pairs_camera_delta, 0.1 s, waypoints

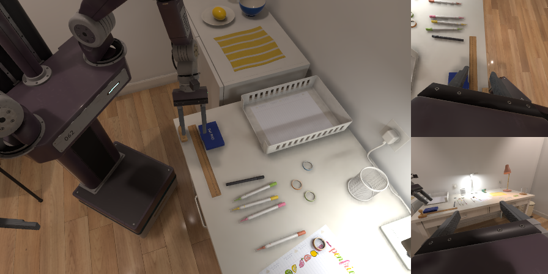R -433 267 611, 100 8 3, -4 73 -68, 110. L -40 -23 896, 8 91 40, -100 9 -1, 60. Camera 858, -3 -54 -84

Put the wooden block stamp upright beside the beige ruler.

R: position x=+1 y=-1 z=+0 rotation rx=-0.1 ry=-0.1 rz=+0.1 | L: position x=-35 y=-46 z=+36 rotation rx=+0.7 ry=+5.0 rz=+9.5
